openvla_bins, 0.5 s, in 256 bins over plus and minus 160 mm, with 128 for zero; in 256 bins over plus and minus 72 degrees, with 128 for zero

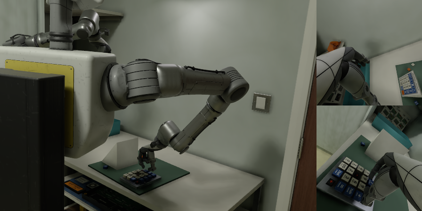R -54 289 1352, -7 98 20, -69 -19 70, 13, tips 16 30 122, 18 72 124, 7 47 80, -11 44 71. L -260 -181 1408, -7 98 20, -32 17 -93, 104, tips 9 10 133, 25 -112 135, 6 -113 135, -11 -113 131. Base. Camera 621, 7 -98 -20

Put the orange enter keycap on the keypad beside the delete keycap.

146 115 217 128 124 127 33 128 128 128 128 128 128 128 128 128 128 128 128 128 128 128 128 128 128 255 128 128 128 128 128 128 128 128 128 128 128 128 128 128 128
